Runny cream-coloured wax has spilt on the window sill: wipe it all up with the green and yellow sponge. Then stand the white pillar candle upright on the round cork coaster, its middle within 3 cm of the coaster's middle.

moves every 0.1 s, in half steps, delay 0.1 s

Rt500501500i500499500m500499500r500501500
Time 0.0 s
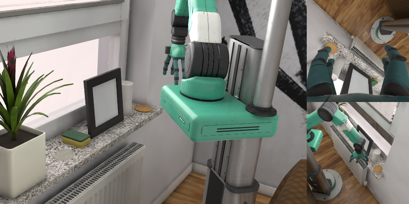C521 R536632676500600500531500405126t518426647i518574647m482574647r482426647e541514625

R490502489500494500500t500505500i500495500m500495500r500505500
R478506472500484500500
R461512449500468500500t500504500i500496500m500496500r500504500
R447516433500454502500t500503500i500496500m500496500r500504500
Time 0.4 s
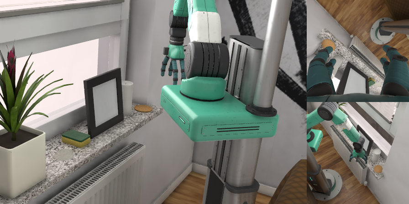C521 R533632673500600500538500407122t518431647i518569647m482569647r482431647e540513624

R439516423500440502500t500503500i500496500m500496500r500504500
R439516423500432502500t500503500
R441516423498428500500t500501501i500497501m500497501r500503501
R444516426498428500500t500509502i500485502m500485502r500515502
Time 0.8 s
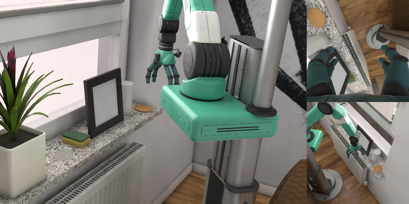C521 R519636656500600500578500437113t518435647i518564647m482564647r482436647e531509618

R447514429498428501500t500503501i500494501m500495501r500506501
R449514432498426501500t500509501i500486501m500486501r500514501
R452514437498426501500t500496498i500509498m500509498r500491498
R451514438498426501500m500509498
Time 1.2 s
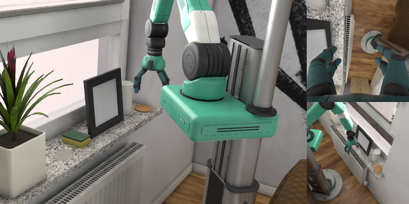C521 R510639643500600498597500477095t518442649i518553649m482553649r482447649e524508614

R451514438498426501500
R453512441498426500500
R455512441498426500500
R454512443498426500500
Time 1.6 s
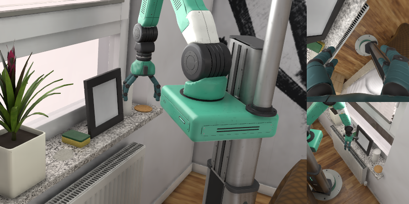C521 R500641631501600497596499530112t518436647i518564647m482564647r482436647e515508610

R454514443498426501500
R452514443498424501500
R452514443498426500500
R452514445500426500500
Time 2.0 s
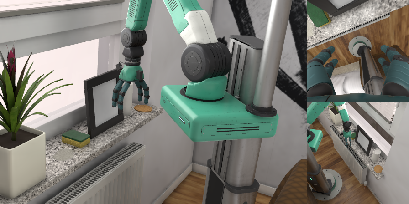C521 R491644619503600497567500574112t518436647i518564647m482564647r482436647e506509604

R450516444500426500500
R448516446498426500500
R445516447499426498500
R443518449500426500500
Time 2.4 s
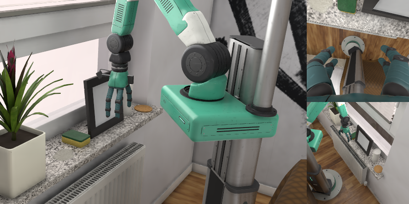C521 R481647608505600499521500598112t518436647i518564647m482564647r482436647e495512597

R440520450500426500500
R435522453500428500500
R427524461500428498500
R420528472500428500500
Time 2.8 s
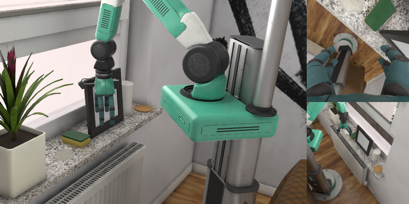C521 R468652598505600502469500595112t518436647i518564647m482564647r482436647e485516588

R418532492500428500500
R418536517500432500500
R424536541500436500500
R436536558500444500500
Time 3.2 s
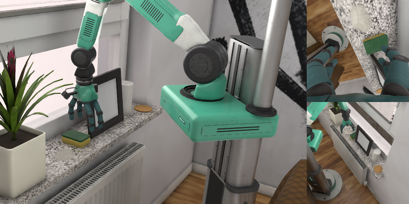C521 R451658598505600505427500568112t518436647i518564647m482564647r482436647e475524584

R455534563500458500500
R471530559500474500500
R483528543500488500500
R489532528
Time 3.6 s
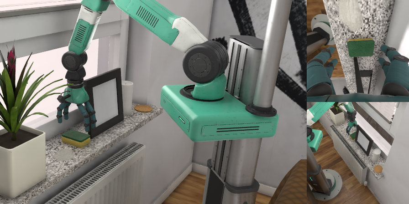C521 R442665609504600506412501547112t518436647i518564647m482564647r482436647e471534590

R495526513
R499512506
hold
hold
